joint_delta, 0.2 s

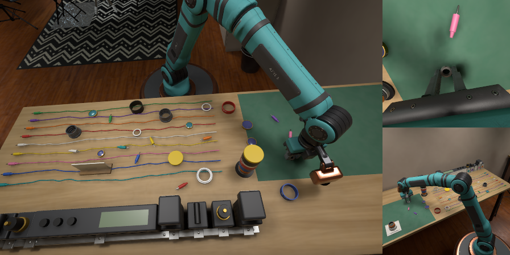R joints -39 23 89 0 68 30, 690 503 775, -1 0 -100, -15 99 0, 26. Base. Camera 961 160 1432, -52 -5 -85, -2 100 -5

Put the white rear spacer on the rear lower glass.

R495493491500517496496 B500500500
